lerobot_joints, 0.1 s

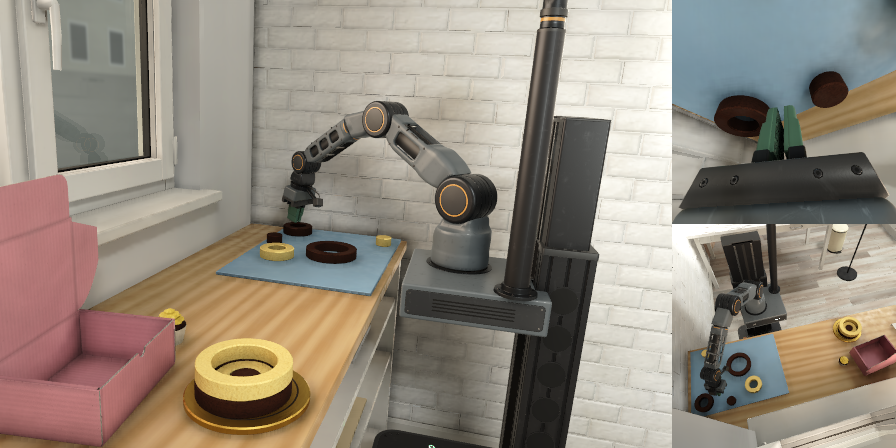R joints 31 51 71 1 44 -5, 586 -315 91, 21 -11 -97, 46 89 -1, 6. Torso joints 491. Base. Camera 85 1306 475, 21 -95 -23, -97 -23 5
{"j1.pos": 31.1, "j2.pos": 51.1, "j3.pos": 71.3, "j4.pos": 1.0, "j5.pos": 44.0, "j6.pos": -4.7, "grip.pos": 6, "t1.pos": 490.6, "forward.pos": 0.0, "left.pos": 0.0, "turn_left.pos": 0.0}

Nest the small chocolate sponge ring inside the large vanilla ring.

{"j1.pos": 34.5, "j2.pos": 60.3, "j3.pos": 54.9, "j4.pos": 0.1, "j5.pos": 50.7, "j6.pos": -2.0, "grip.pos": 8, "t1.pos": 490.6, "forward.pos": 0.0, "left.pos": 0.0, "turn_left.pos": 0.0}
